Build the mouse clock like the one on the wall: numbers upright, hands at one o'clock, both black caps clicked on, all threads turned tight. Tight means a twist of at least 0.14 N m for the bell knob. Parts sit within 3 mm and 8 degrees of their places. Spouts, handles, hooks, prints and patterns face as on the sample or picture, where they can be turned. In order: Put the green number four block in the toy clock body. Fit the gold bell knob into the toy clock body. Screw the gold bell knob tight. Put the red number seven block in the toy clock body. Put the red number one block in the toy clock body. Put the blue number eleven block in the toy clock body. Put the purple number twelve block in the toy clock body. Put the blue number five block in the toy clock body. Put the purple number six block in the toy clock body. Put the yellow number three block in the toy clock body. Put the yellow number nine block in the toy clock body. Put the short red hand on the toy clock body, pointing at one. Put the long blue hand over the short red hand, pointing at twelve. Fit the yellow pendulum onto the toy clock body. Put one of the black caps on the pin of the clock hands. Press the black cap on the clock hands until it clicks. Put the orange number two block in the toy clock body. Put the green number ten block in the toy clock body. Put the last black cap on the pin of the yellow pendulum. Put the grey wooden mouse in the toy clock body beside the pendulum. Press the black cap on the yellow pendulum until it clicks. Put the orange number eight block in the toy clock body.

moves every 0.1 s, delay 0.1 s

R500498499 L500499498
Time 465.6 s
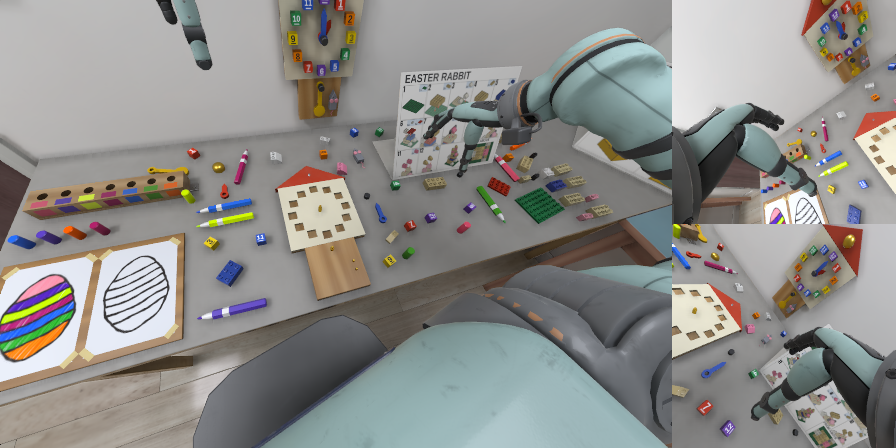C560 R564570333500600500452500588081t513490603i518589604m503590605e632541267 L470526315500600500548500412081t513510603i518411604m503410605e424485245 E470550

R499502499 L499503499
R499510499e498513503 L498511500e501506501
R499517500e497523503 L498518501e502512500
R499519500e497527502 L499519500e501517501
R500514499e497523500 L500513498e501515500
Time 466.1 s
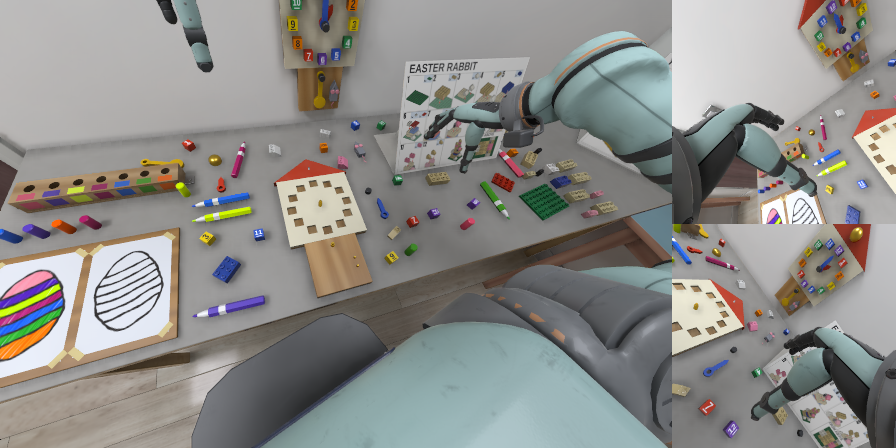C561 R566569330500600499452501588081t513490603i518589604m503590605e633541264 L472526313500600500548500412081t513510603i518411604m503410605e426482242 E470550

R500505497e499513498 L501504496e502507498
R501498496 L501497494e503500498
R501496496 L501495495
hold
hold
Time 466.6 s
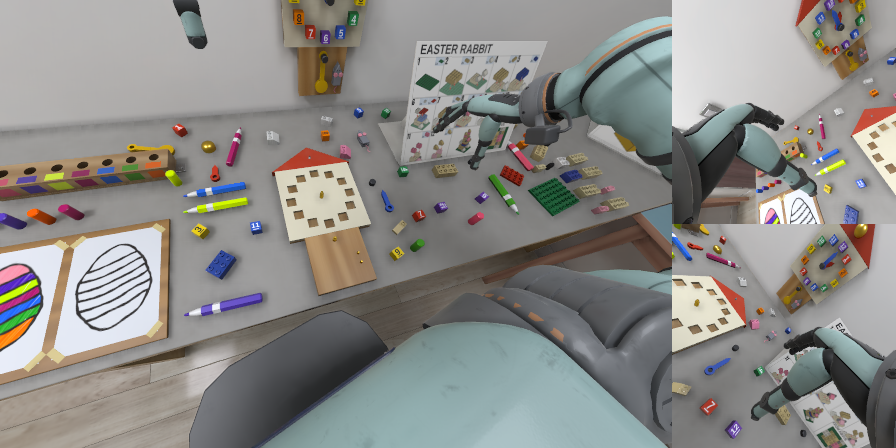C562 R567567327499600500452500588081t513490603i518589604m503590605e634540261 L474523310500600500548500412081t513510603i518411604m503410605e428479239 E470550

hold
E510498
E535494
E567489
E592485
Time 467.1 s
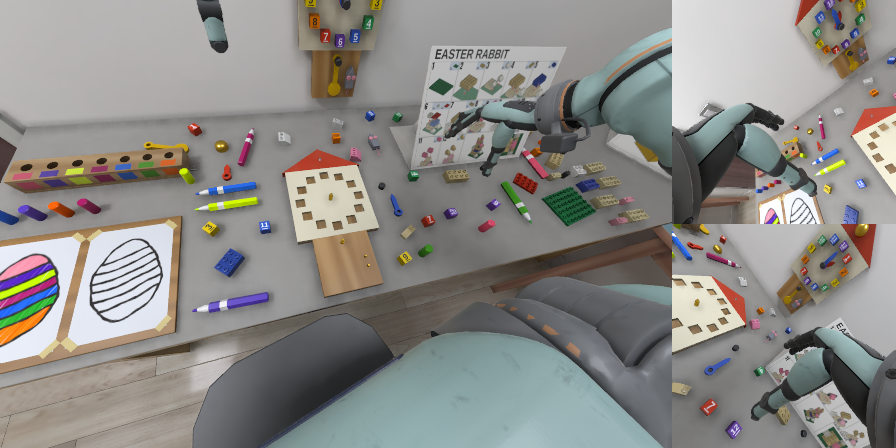C562 R579567318499600500463500593081t513490603i518589604m503590605e637540244 L484523312500600500537500407081t513510603i518411604m503410605e430479247 E477549

E598484
E582487
E551492
hold
hold
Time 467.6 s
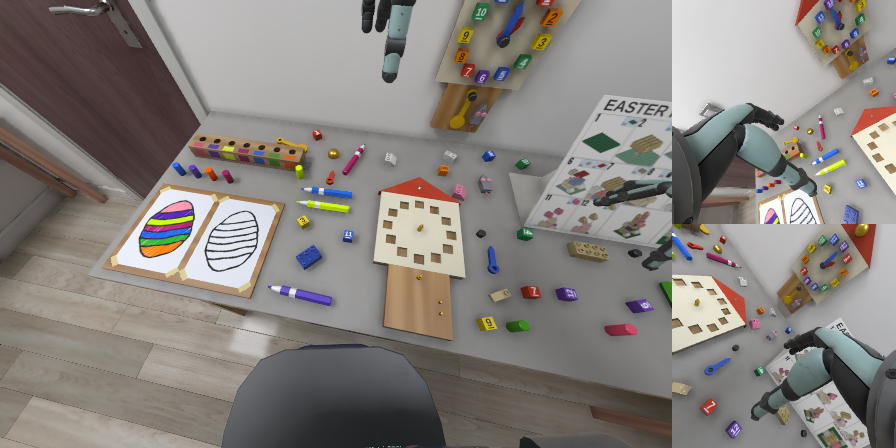C560 R607568282499600500500500600081t513490603i518589604m503590605e633541192 L516524312500600500500500400081t513510603i518411604m503410605e442480272 E499545

hold
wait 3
B500500499
B499500493
B498501483
B497501471
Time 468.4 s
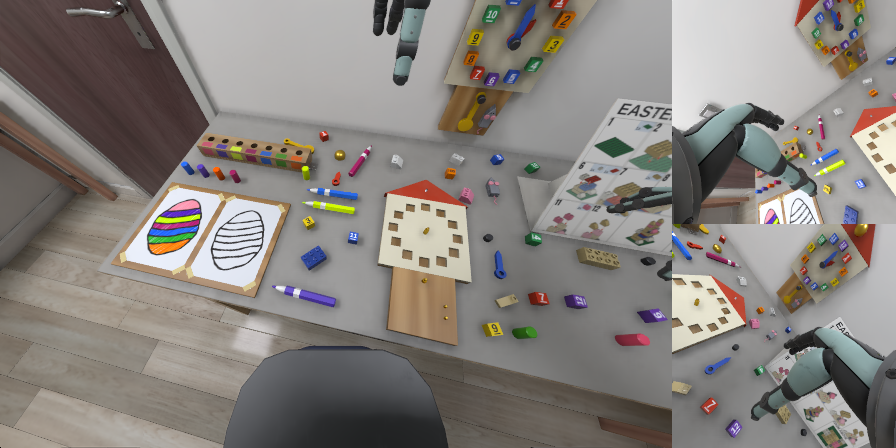C560 R607568281499600500501500600081t513490603i518589604m503590605e633541189 L517524312500600500499500400081t513510603i518411604m503410605e443480272 E500545

B496502459
B495502450
B494503442
B494503434
B493503429
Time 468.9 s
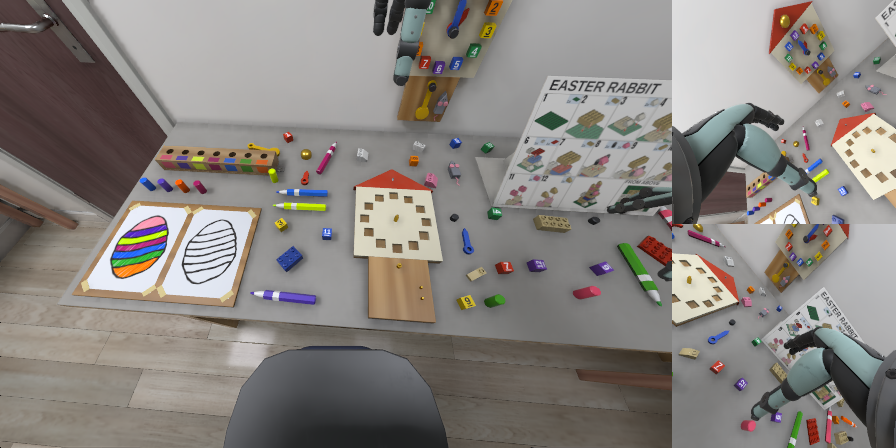C560 R607568281499600500501500600081t513490603i518589604m503590605e632541187 L517524312500600500499500400081t513510603i518411604m503410605e444480273 E500545

B492503426
B492504424
B493504423
B493503426
B493503430
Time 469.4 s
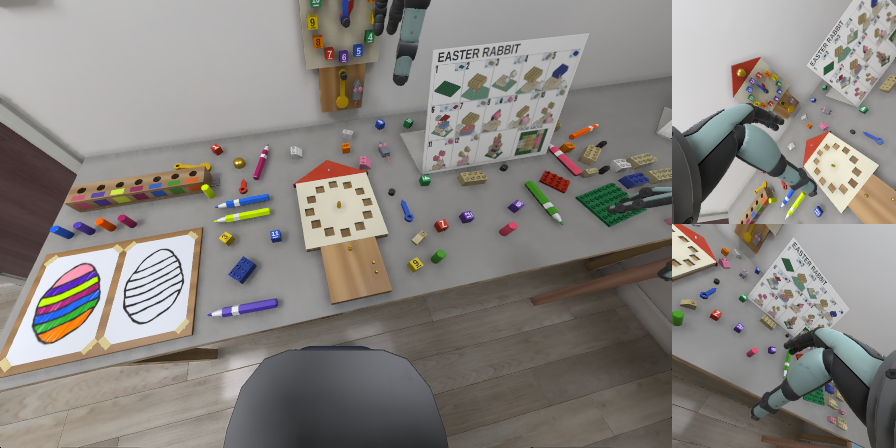C560 R607568282499600500501500600081t513490603i518589604m503590605e632541187 L517524312500600500499500400081t513510603i518411604m503410605e444480273 E500545

B493503436
B494502443
B495502451
B496502462
B498501473
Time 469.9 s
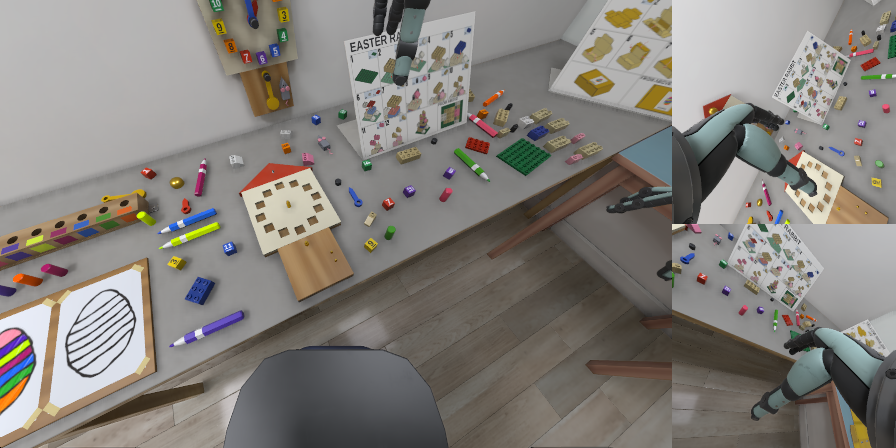C560 R607568282499600500501500600081t513490603i518589604m503590605e632541190 L517524312500600500499500400081t513510603i518411604m503410605e443480273 E500545

B499501484
hold
hold
hold
hold
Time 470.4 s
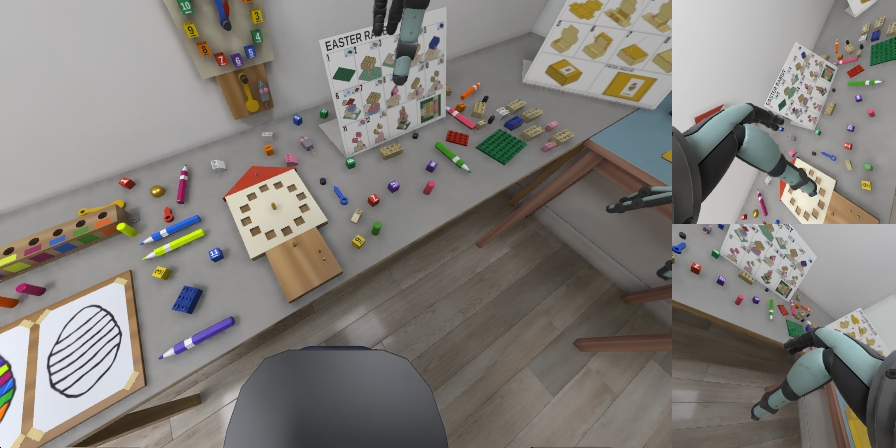C560 R607568282499600500501500600081t513490603i518589604m503590605e633541191 L517524312500600500499500400081t513510603i518411604m503410605e443480272 E500545

hold
hold
Ri499500500m500489500
Ri497500500m500467492
Ri496500500m501453473
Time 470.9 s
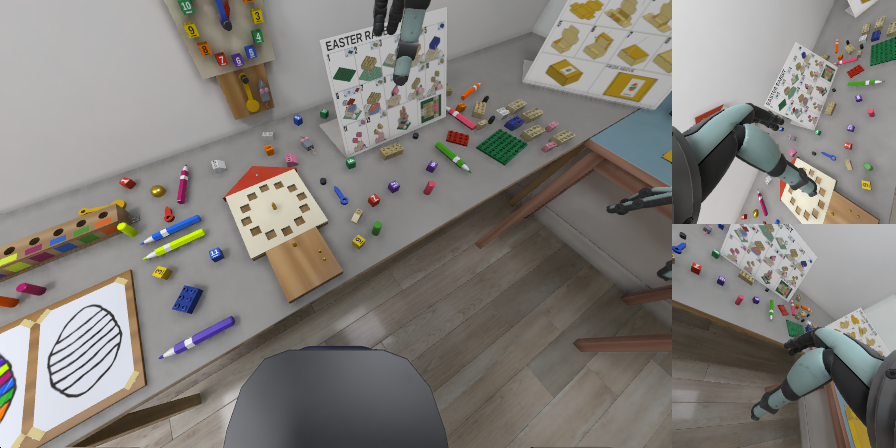C560 R607568282499600500501500600080t513490603i517589604m503575604e633541191 L517524312500600500499500400081t513510603i518411604m503410605e443480272 E500545

Ri496500500m502461461
Rm502480467
hold
Rm500499493
hold
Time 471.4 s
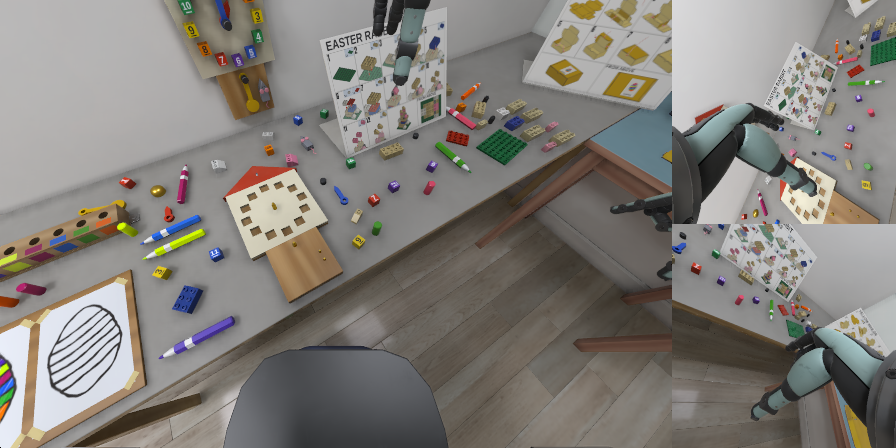C560 R607568282499600500501500600060t513489603i513588604m505536563e633541191 L517524312500600500499500400081t513510603i518411604m503410605e443480272 E500545

Rm500500499
R500499500
R501501502501501502500e501506503
R502503504501502504500e502512504
R502504506502503505500e502517506
R503507509502504506500e502520508
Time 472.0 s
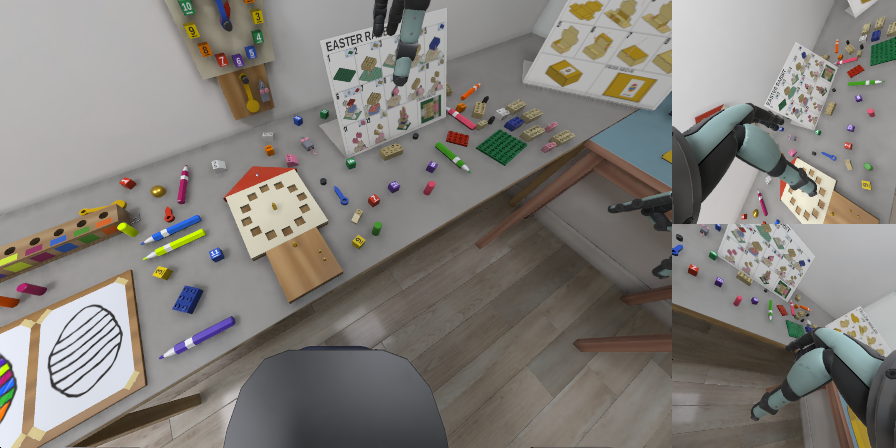C560 R608570283495600501503499600060t513489603i513588604m505537562e633546193 L517524312500600500499500400081t513510603i518411604m503410605e443480272 E500545

R502510512502504508500e502525512
R500512515502504510500e502529516 Le501501502
R496515519501503510500e501533521
R492518523501502511500e500533525
R486519528501501512500e498535532
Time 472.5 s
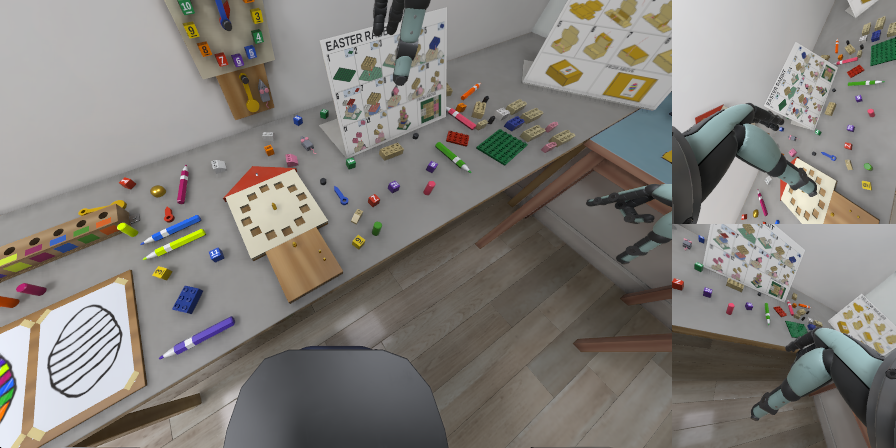C560 R607578293478598504510498600060t513489603i513588604m505537562e634562202 L517524312500600500499500400081t513510603i518411604m503410605e442481273 E500545

R479519533500500512500e496536539
R470518537499498511500e493533546
R462517539499496509500e490530551
R454514541499494508500e486525556
R446510541499492506500e483519560
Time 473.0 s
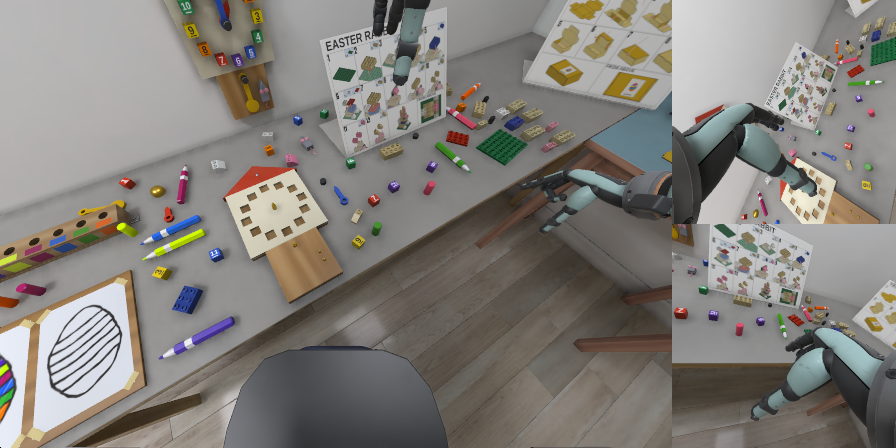C560 R592588312459591501506502600060t513489603i513588604m505537562e630578227 L517524312500600500499500400081t513510603i518411604m503410605e442480272 E500545

R440505539499490503500e479512563
R436501536499489500500
R435496532500489497500
R436493527501489494500e472489558
R439491523502490492500e472482554
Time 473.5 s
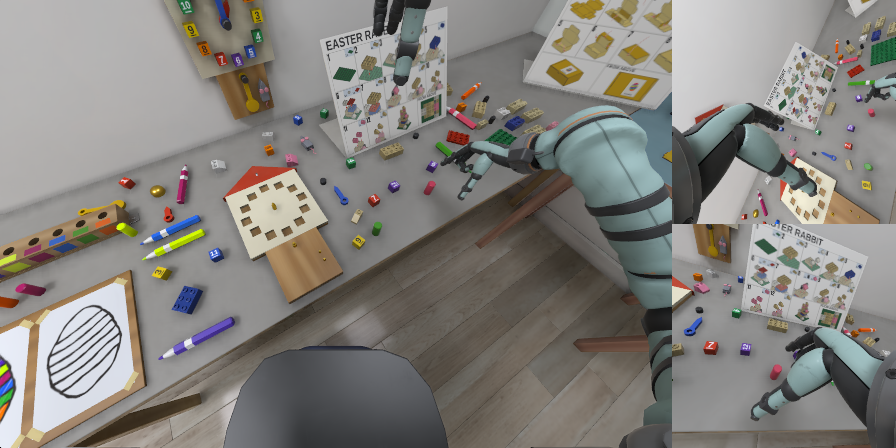C560 R559591332460591489486506599060t513489603i513588604m505537562e617578261 L517524311500600500499500400081t513510603i518411604m503410605e443480272 E500545

R444489519504491490500e472477548
R450488515505492489500e472474542
R457487512505493488500e473472536
R464487510506494488500e474472531
R471487509506495489500e477474524
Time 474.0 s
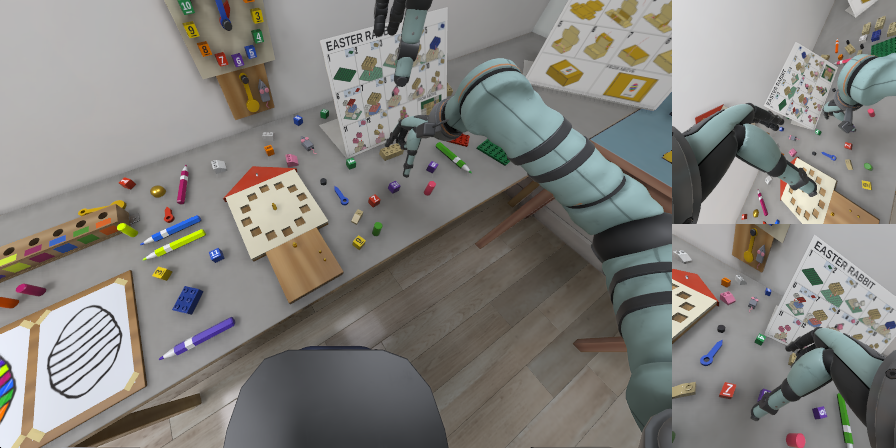C560 R532586342482598490471504596060t513489603i513588604m505537562e603563283 L517524311500600500499500400081t513510603i518411604m503410605e443480272 E500545

R477488508506497490500e480476519
R483489506505498492500e484479514
R488491504504498493500e487485510
R492493502503499495500e491490506
R496496501502500498500e495495503
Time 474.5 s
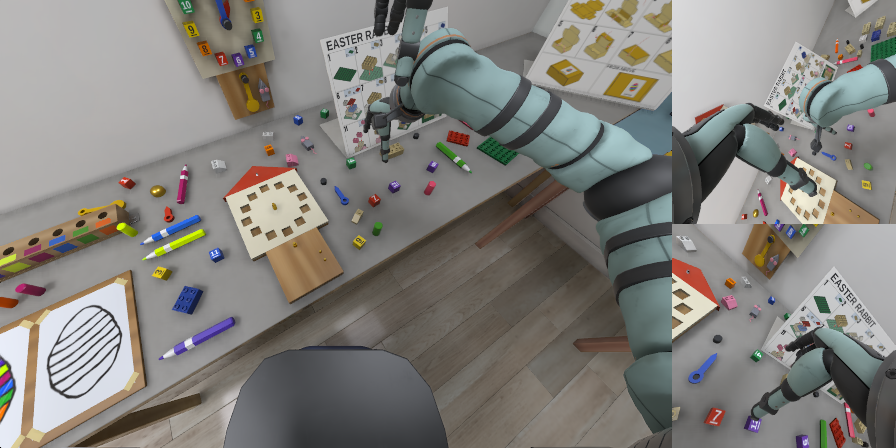C560 R523581347499600498467501594060t513489603i513588604m505537562e595552290 L517524311500600500499500400081t513510603i518411604m503410605e443480272 E500545

hold
hold
hold
hold
R499498498
R499497498
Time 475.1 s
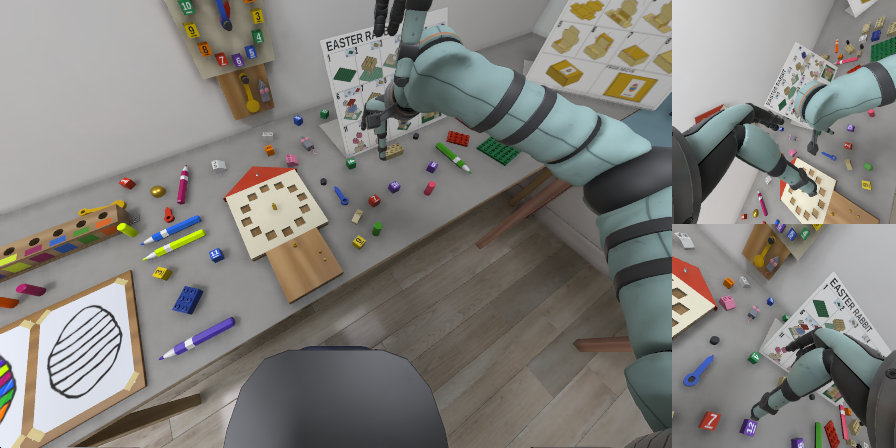C560 R523581347500600500467500594060t513489603i513588604m505537562e595552291 L517524311500600500499500400081t513510603i518411604m503410605e443480272 E500545

R499497498
hold
hold
R499499500i500499500
R497504504500499499500t500506501i500494501
R495511508t500511501i500489501
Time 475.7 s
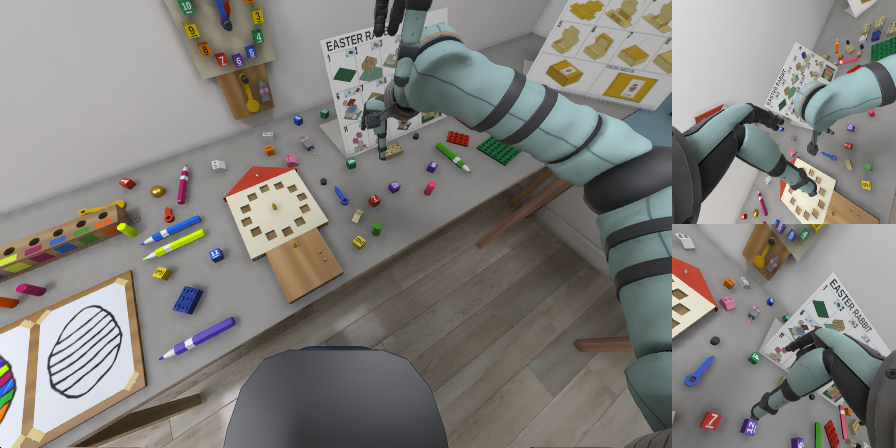C560 R522581347500600500467500594059t513490603i513585605m505537562e594552291 L517524311500600500499500400081t513510603i518411604m503410605e443480272 E500545

R491519514501498500500t500512501i500490500
R489525520501498500500t500513500
R488528522500497500500t500512500i500493499
R488528522501497500500t500512500i500491500
R489525519501498500500t500512500i500489500
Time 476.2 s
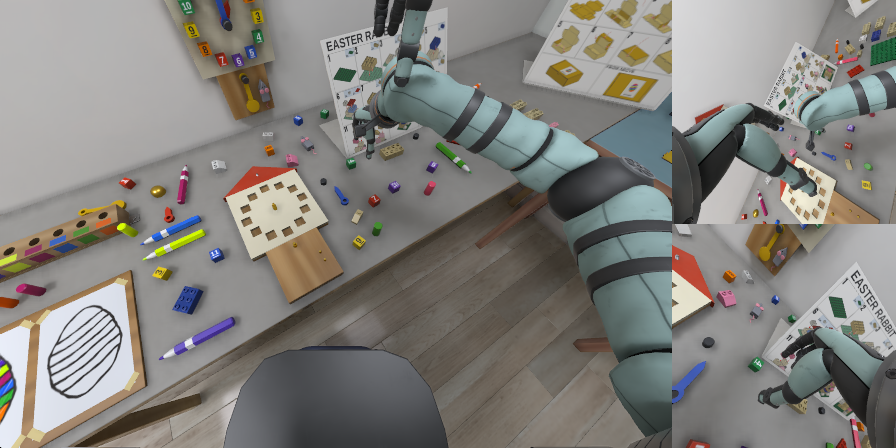C560 R518594357500600499462501593033t513508605i513571606m505537562e585560293 L517524311500600500499500400081t513510603i518411604m503410605e443480272 E500545

R491519515t500504500i500496500
R494513510501499500500t501516497i501484497m500500498
R496508506t500500499i500497500m499500500
R498503503t500503499i500494499m500500501
Rt499496501i499504501m500500501
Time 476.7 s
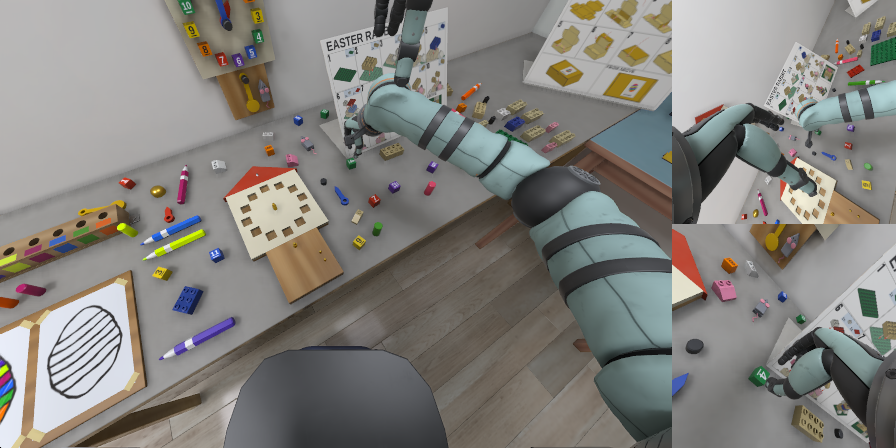C560 R514603364501600500461500592014t513521603i513557605m505536562e579564294 L517524311500600500499500400081t513510603i518411604m503410605e443480272 E500545

hold
hold
R499505498
R499513498
R500517498500500501500
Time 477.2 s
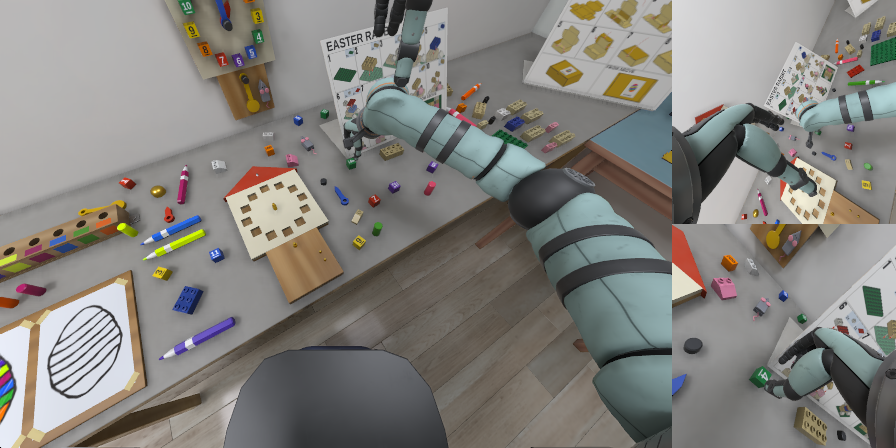C560 R514606364500600500461500592018t513518604i513560606m505536562e579566294 L517524311500600500499500400081t513510603i518411604m503410605e443480272 E500545

R500516499
R500513499
R500510499t500503500i500496500
R499506499t500505500i500494500
R499503498t500505500i500494500
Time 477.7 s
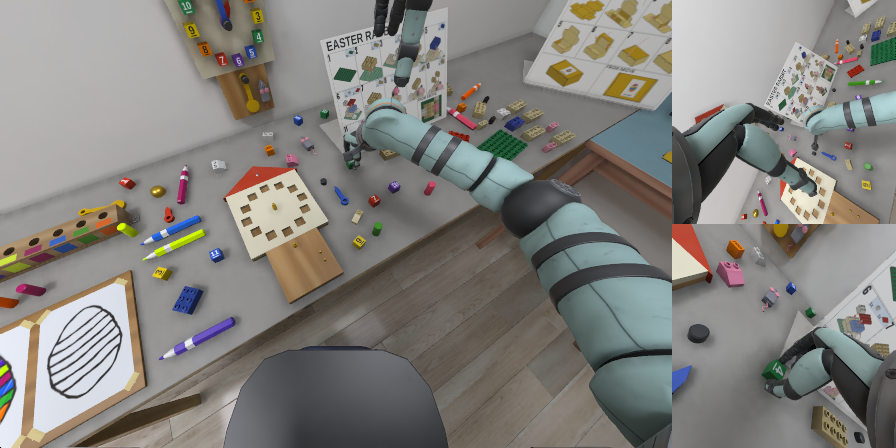C560 R514614364500600500461500592014t513520604i513557606m505536562e578569293 L517524311500600500499500400081t513510603i518411604m503410605e443480272 E500545

Rt500504500i500494500
Rt500504500i501494500
R500498499t500501500i500497499
Rt501505499i501493498m500500499
Rt501510497i501490496m500500497
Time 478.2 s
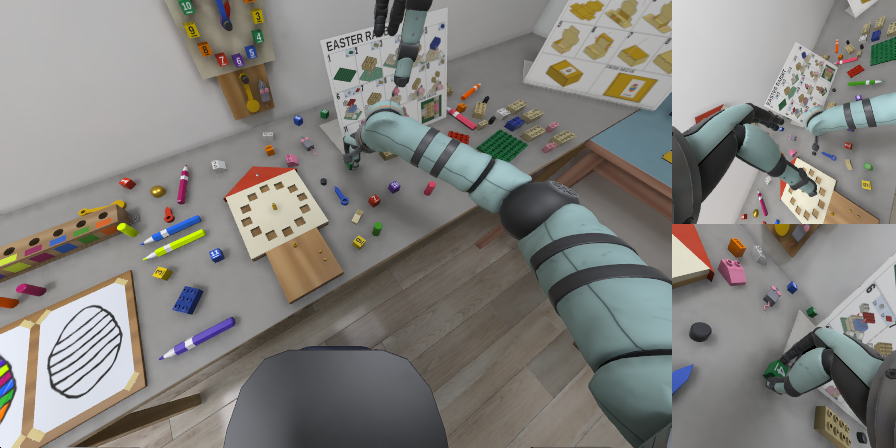C560 R514614364500600500461500592010t513522605i513552606m505536562e578570293 L517524311500600500499500400081t513510603i518411604m503410605e443480272 E500545

hold
Rt501511497i502490497m500500497
Rm500500497
Li501500500m501500500
Rm500500497 Li502500500
Lm502500500
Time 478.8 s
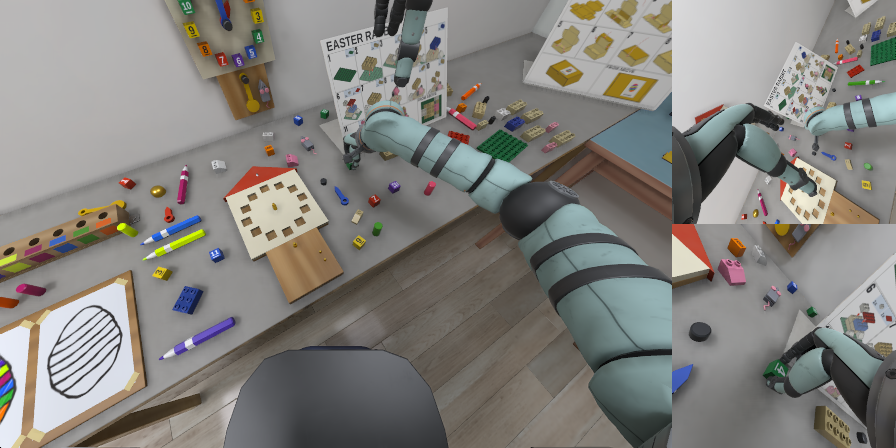C560 R514614364500600500461500592009t513523604i514552605m505537556e578570293 L517524311500600500499500400081t513510603i519411604m504410605e443480272 E500545

hold
Rm500500498
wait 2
Ri501490497m500501498
L500500498499500499500
L501502497496499496500e497504504
L503505495492499491500e494506506
L506508493488498486500e490510510
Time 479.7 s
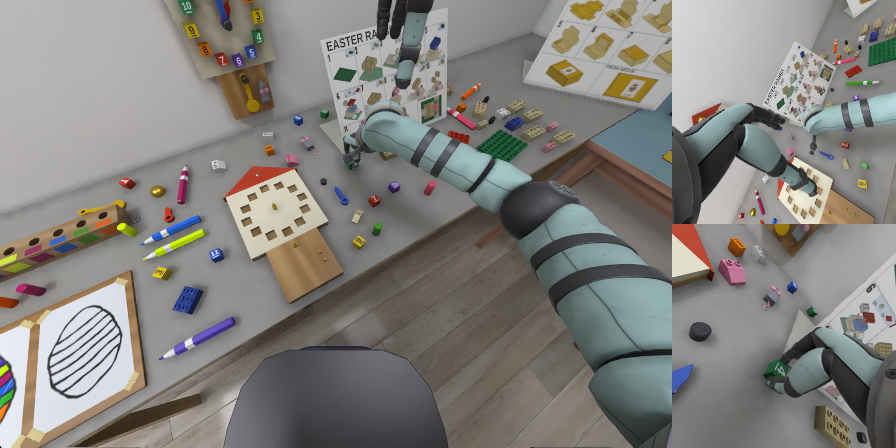C560 R514614364500600500461500592009t513523604i513552605m505538553e578570293 L518525311504600495500495400081t513510603i520411604m506411605e441481273 E500545

L508509490484496482500e487513513
L510509487479494478500e483516515
L512505485474491473500e479520516
L513498485469488469500e476524517
L512490488464484466500e473527516
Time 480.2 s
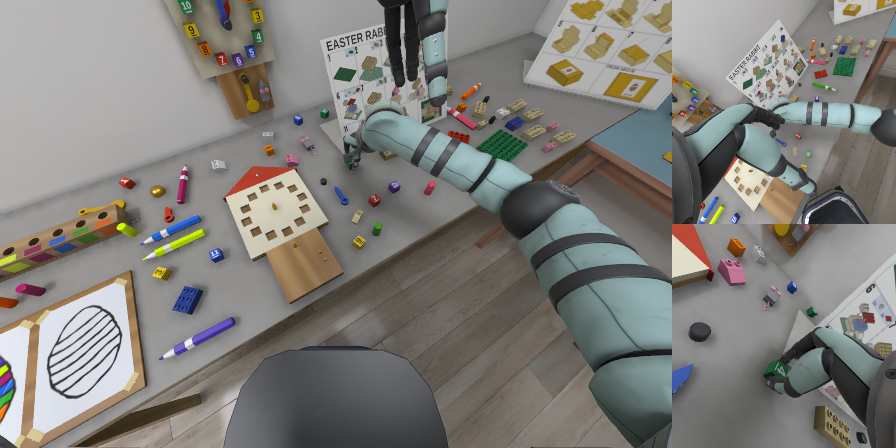C560 R514614364500600500461500592009t513523604i513552605m505538553e579570293 L525529303545581462502457410081t513510603i520411604m506411605e431490280 E500545

L510480493459480464500e470530515
L504470501454477462500e467533513
L496462513448473461500e465536510
L485460527443470462500e464538506
L471461543439468462500e462539501
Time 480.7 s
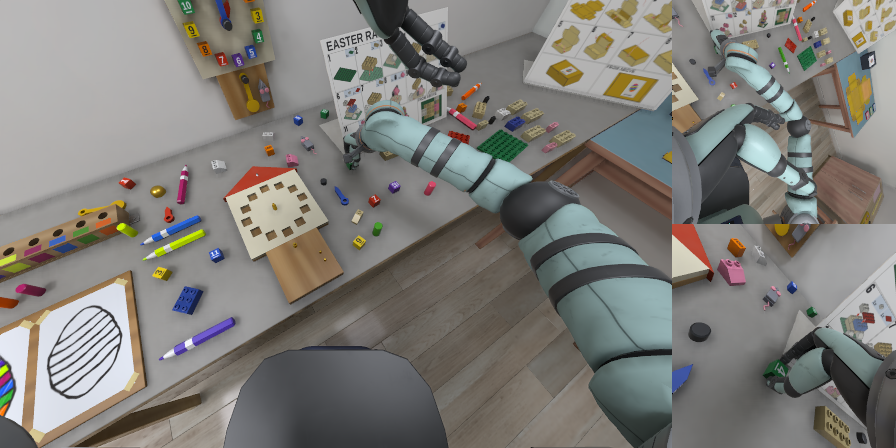C560 R514614364500600500461500592009t513523604i513552605m505538553e579570293 L529512305592491463479407471081t513510603i520411604m506411605e414506285 E500545

L457469557435467462500e463539497
L443482566433468463500e464537492
L432500570432468464500
L423519567431468464500
L417539559432468464500
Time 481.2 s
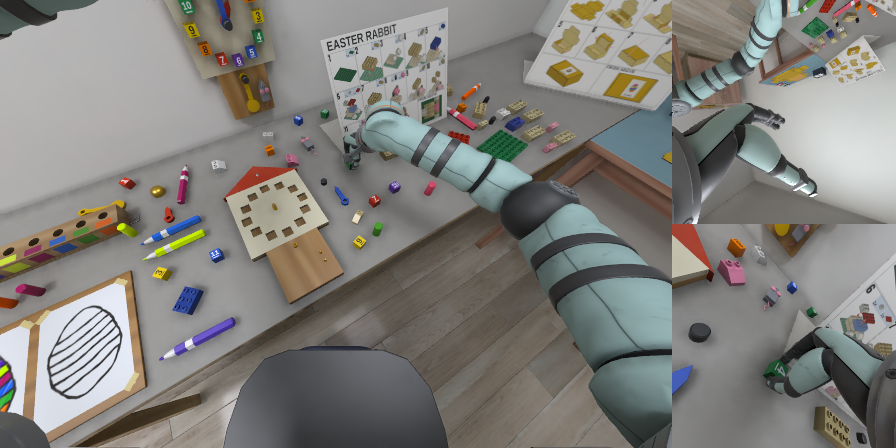C560 R514614364500600500461500592009t513523604i513552605m505538553e579570292 L499502343557452567418457538081t513510603i520411604m506411605e394524279 E500545

L415555547434468465500
L417567531437468467500e475521476
L423573513441468469500e478519476
L431574496445469472500e481515476
L440570483449470475500e483509475
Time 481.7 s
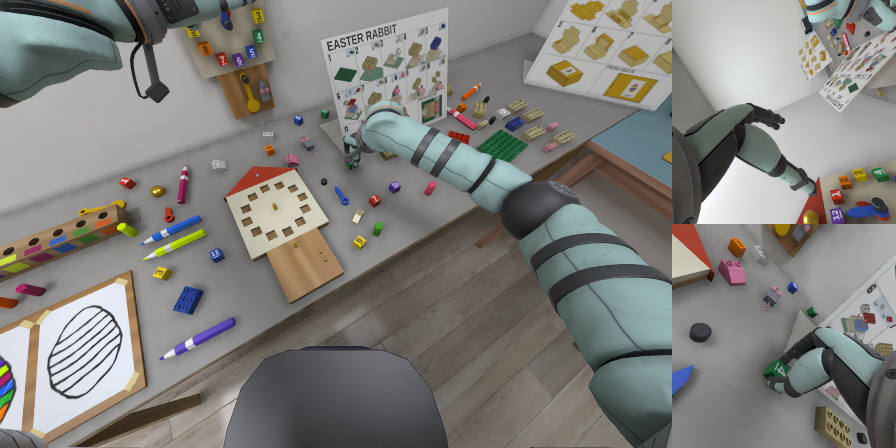C560 R514614364500600500461500592009t513523604i513552605m505538553e579570293 L453539362499544590409537481081t513510603i520411604m506411605e380534264 E500545

L449564473454472479500e488504479
L458555466459474483500e491502482
L467546463464476486500e493502485
L475535464469479489500e494502487
L481527468474483492500e495501489
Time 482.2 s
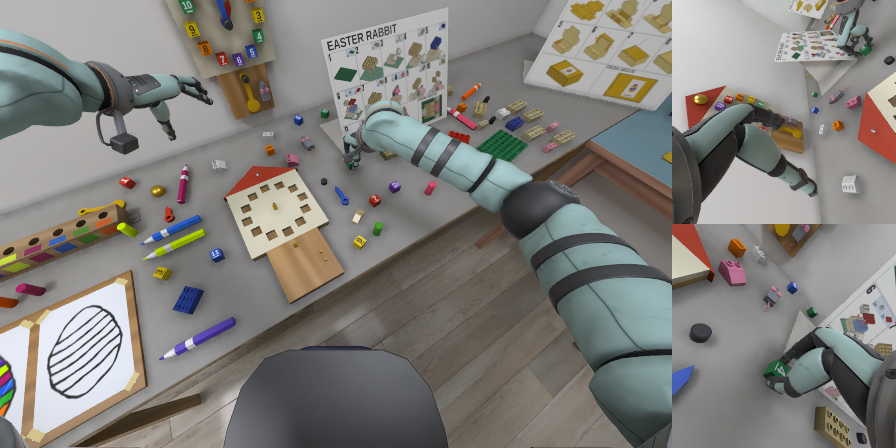C560 R514614364500600500461500592009t513523604i513552605m505538553e579570293 L429572344494596529448522418081t513510603i520411604m506411605e374535253 E500545

L486519473480487494500e497500493
L491511479486491496500e498500496
L496506487491495498500
L499501494
hold
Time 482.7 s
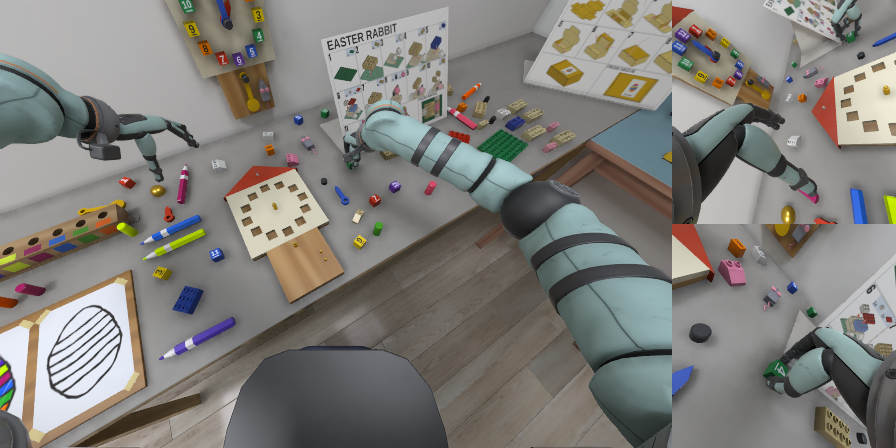C560 R514614364500600500461500592009t513523604i513552605m505538553e579570293 L423581333500600500465500406081t513510603i520411604m506411605e373534249 E500545

hold
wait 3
L501497499
L502497498
hold
hold
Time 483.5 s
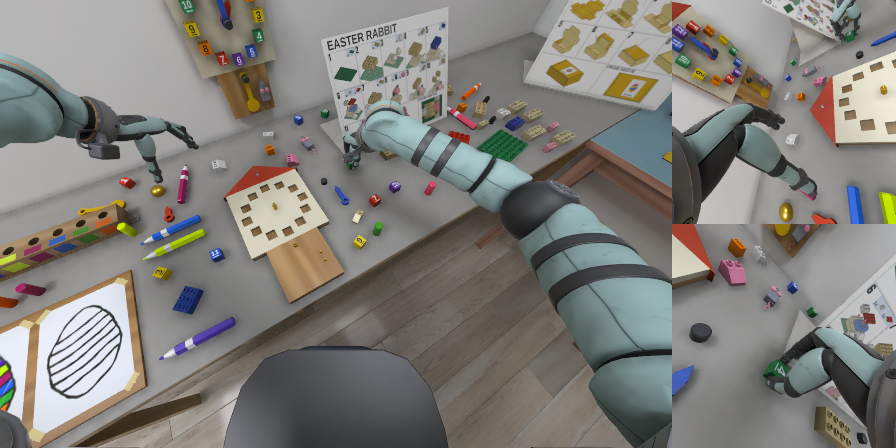C560 R514614364500600500461500592009t513523604i513552605m505538553e579570293 L423580332500600500465500406081t513510603i520411604m506411605e373533249 E500545

hold
R501488499 L491501501500498500500t500495501i500508501m500506500
R500475498 L481504504500496500500t500489501i500514501m500511500
R497463495 L471508506500493500500t500488501i500514501m500512500
R493456491 L462511508500491500500t500488500i500511500m500512500
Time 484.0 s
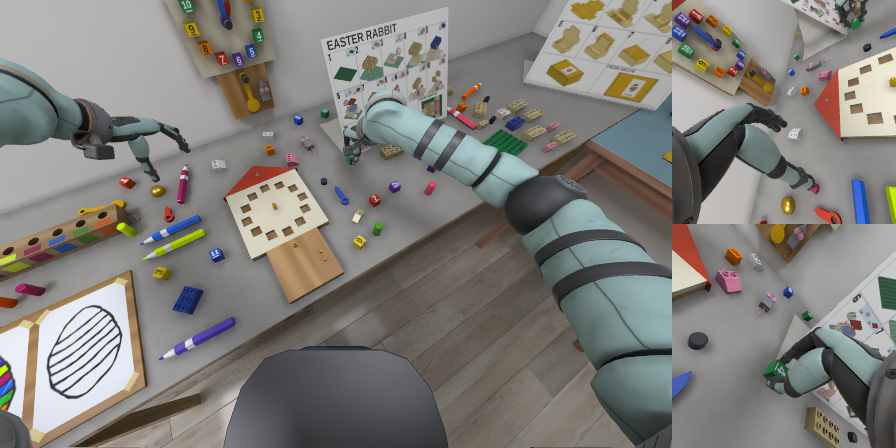C560 R513605363500600500461500592009t513523604i513552605m505538553e580565294 L415583334501600500471500404066t513501605i520424606m506420605e372533247 E500545

R482462480 L456514509500489501500t500489500i500509500m500512500
R471474469500499500500 L455516510500488501500t500495500i500503500m500505500
R465486463e486493505 L456518510501488500500t500495500i500504500m500505500
R464495462e483496505 L460520509501488501500t499500500i501500500m500501500
R468501466 L470523507500490501500t500490499i500505499m500505499
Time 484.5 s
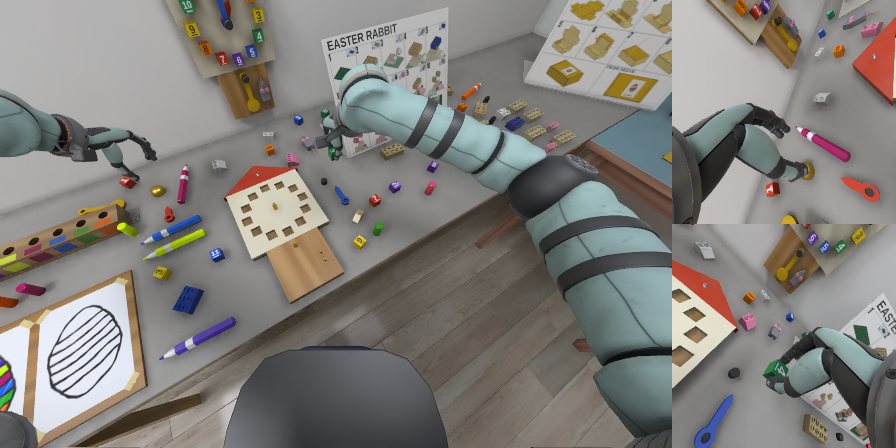C560 R498593348500600501460499592009t513523604i513552605m505538553e576560296 L391593340501600500492500400047t513491605i520432606m505431605e372536246 E500545

R475504473 L481524504500493501500t500499500i500501500m500502500
R484506482 L491519502501496501500t501492499i500505499m500505499
R491506489 L499512500t500501500i500499500m500500501
R497504494 L502505498m500499500
hold
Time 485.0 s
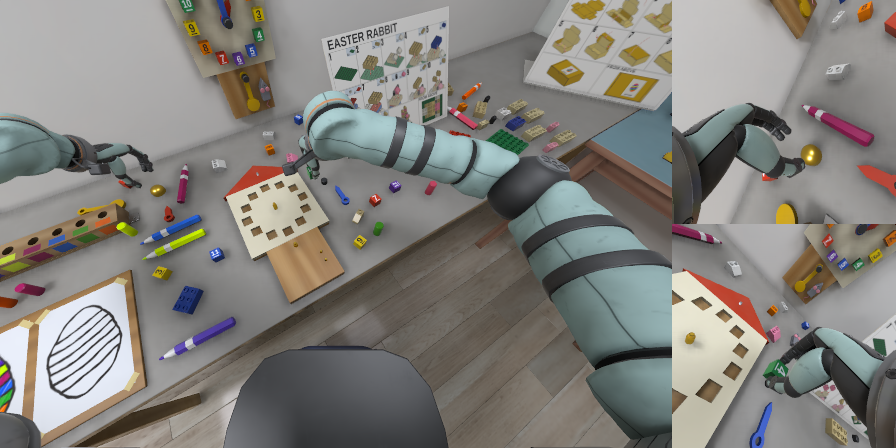C560 R489596339500600500460500592009t513523604i513552605m505538553e570562297 L386603342500600500499500400040t513486604i520434605m505434605e372540247 E500545

hold
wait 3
R502498499
hold
R502498499
hold
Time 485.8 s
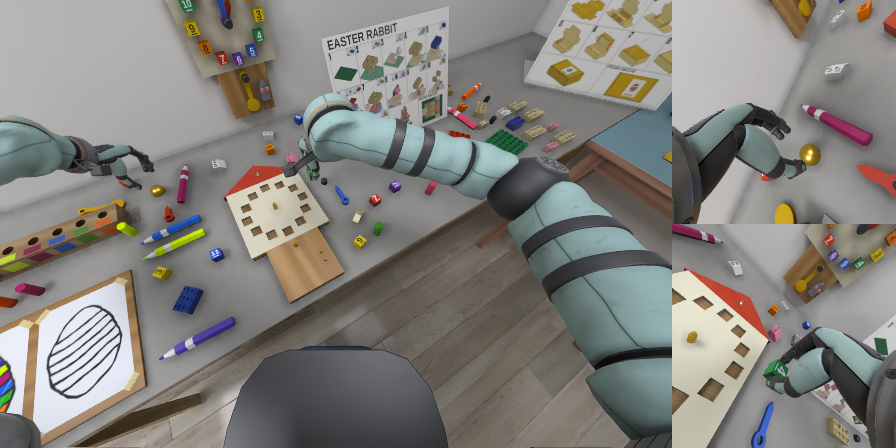C560 R490596339500600500460500592009t513523604i513552605m505538553e571562297 L386603341500600500499500400042t513488604i520433605m505433605e372540247 E500545

hold
L500506499
L500514500
L501518500
L501519499
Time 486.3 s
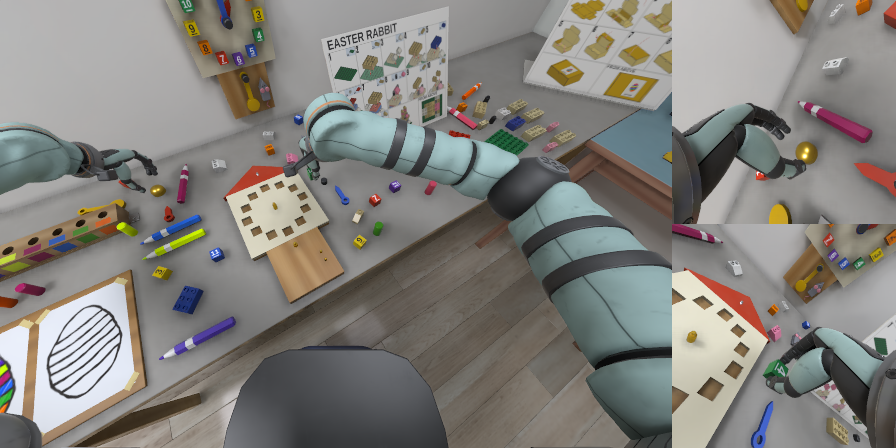C560 R490596339500600500460500592009t513523604i513552605m505538553e571562297 L386608342500600500499500400042t513488604i520433605m505433605e372543249 E500545

L501515498
R501498499 L501511499t500497500i500503500m500502500
L501506499t500495500i500505500m500505500
L501502499
Lt500496500i500505500m500504500
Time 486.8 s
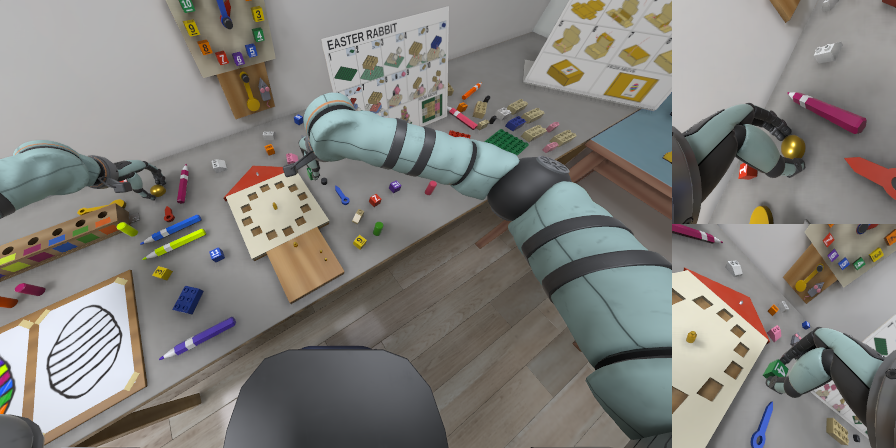C560 R490596339500600500460500592009t513523604i513552605m505538553e571562297 L386615342500600500499500400034t513484604i520437605m505437605e372547249 E500545

Lt500496500i500504500m500504500
L501498499i500504500m500504500
Lt500496500i500505500m500504500
Lt500501500i500501500m500499500
Lt500495499i500502499m500501499
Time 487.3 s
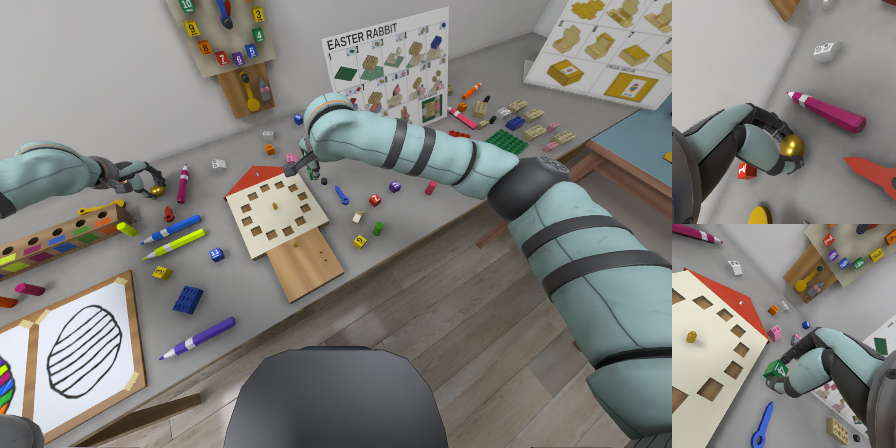C560 R490596339500600500460500592009t513523604i513552605m505538553e571562297 L386615342500600500499500400029t513482605i520442606m505441605e372547249 E500545

R501498498500499500500 L501497499t501489498i499504499m500504499
R500498496501494499500 L501489499t501485497i499506499m500506499
R498498493502488499500 L501480499t501487497i499506499
R497498489502481499500 L502469499t501487497i499508498m500507498
R497498487503474499500 L505462498
